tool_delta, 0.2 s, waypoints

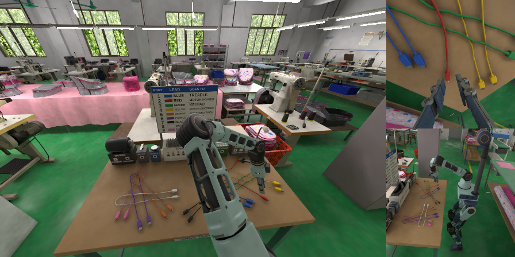R 378 649 424, 33 93 -16, 46 -1 89, 28. Base. Head -6 32. Camera 724, 0 53 85, 100 0 0

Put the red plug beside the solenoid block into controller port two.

R526544468490500475502 B500500500 E500499
